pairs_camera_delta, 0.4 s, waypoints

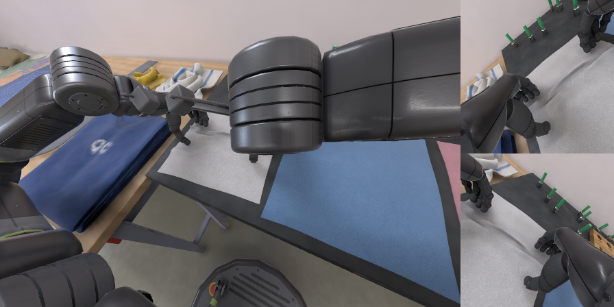R 60 -22 341, 6 53 85, 29 -82 50, 60, tips 15 9 124, 21 84 125, 4 84 125, -13 85 121, -27 86 109. L -93 -60 408, 25 59 77, -53 75 -40, 57, tips 15 -11 124, 21 -83 125, 4 -83 125, -13 -83 122, -28 -85 110. Base. Head 26 36. Camera 295, -15 -57 -80

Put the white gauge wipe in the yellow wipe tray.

R: position x=+2 y=+3 z=+6 grip=-1 thumb thumb_x=+0 thumb_y=+0 thumb_z=+0 index index_x=+0 index_y=-1 index_z=+0 middle middle_x=+0 middle_y=+0 middle_z=+0 ring ring_x=+1 ring_y=-1 ring_z=+0 little little_x=+0 little_y=+0 little_z=+0 | L: position x=+0 y=+0 z=+0 grip=-1 thumb thumb_x=+0 thumb_y=+0 thumb_z=+0 index index_x=+0 index_y=+0 index_z=+0 middle middle_x=+0 middle_y=+0 middle_z=+0 ring ring_x=+0 ring_y=+0 ring_z=+0 little little_x=+1 little_y=+0 little_z=+0 | base forward=+0 left=+0 turn_left=+0.0
